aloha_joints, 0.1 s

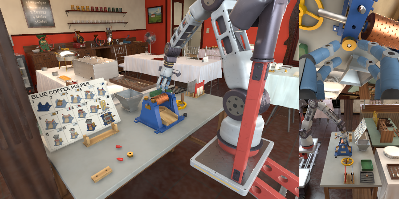R joints 15 20 113 14 36 -135, 823 -108 185, 24 9 -97, -32 95 0, 32, tips 18 -24 147, 18 24 146, -18 24 146, -18 -24 146. Torso joints 369. Base. Camera 107 699 550, 67 -64 -38, -70 -71 -3
[0.270, 0.346, 1.973, 0.252, 0.626, -2.360, 0.25, 0.018, -0.024, 0.147, 0.018, 0.024, 0.146, -0.018, 0.024, 0.146, -0.018, -0.024, 0.146, 0.369, 0.000, 0.000, 0.000]

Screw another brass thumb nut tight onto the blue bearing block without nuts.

[0.295, 0.378, 1.934, 0.337, 0.725, -2.837, 0.25, 0.018, -0.024, 0.146, 0.018, 0.024, 0.147, -0.018, 0.024, 0.146, -0.018, -0.024, 0.147, 0.369, 0.000, 0.000, 0.000]
